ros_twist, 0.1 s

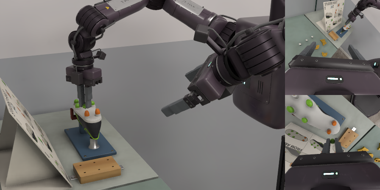R 556 -303 188, 0 0 -100, -64 77 0, 15. L 456 206 376, 36 -76 -55, -72 -60 36, 110. Base. Camera 809 945 656, -32 -89 -33, -94 34 -1

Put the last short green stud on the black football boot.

right_twist: {linear: {x: -0.076, y: -0.253, z: 0.014}, angular: {x: -0.06, y: 0.00, z: 1.05}}
right_gripper: {position: 0.000}
left_twist: {linear: {x: 0.001, y: -0.005, z: 0.000}, angular: {x: 0.00, y: 0.00, z: 0.00}}
left_gripper: {position: 0.110}
cmd_vel: {linear: {x: 0.000, y: 0.000}, angular: {z: 0.00}}
